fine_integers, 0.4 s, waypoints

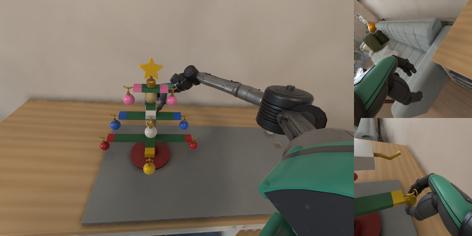R 635 -386 128, 2 38 -93, 95 29 14, 27, tips 14 25 124, 23 67 125, 6 67 125, -10 42 57, -22 42 52. L 519 363 185, 0 1 -100, -88 -47 0, 48, tips 15 -15 124, 24 -78 125, 6 -78 125, -10 -40 66, -21 -39 60. Base. Head -40 30. Camera 137 -58 524, 58 -56 -59, -64 -77 10
63532,-38583,12840,-16885,-23495,-4732,2653,1447,2540,12432,2345,6683,12531,609,6704,12546,-1043,4244,5670,-2188,4201,5189,51925,36330,18518,-26915,16135,68,4793,1486,-1530,12449,2377,-7811,12523,587,-7835,12493,-996,-4002,6580,-2134,-3898,5966,0,0,0,-6986,5214

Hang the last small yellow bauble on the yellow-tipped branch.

62299,-37765,11773,-16866,-23537,-4823,1269,1564,3351,12255,2408,6352,12544,609,6349,12416,-1061,4267,5638,-2124,4113,5267,51974,36309,18512,-26914,16134,67,4795,1481,-1485,12450,2375,-7816,12520,586,-7841,12489,-1001,-3998,6585,-2072,-3912,5901,21,60,5,-6982,5213
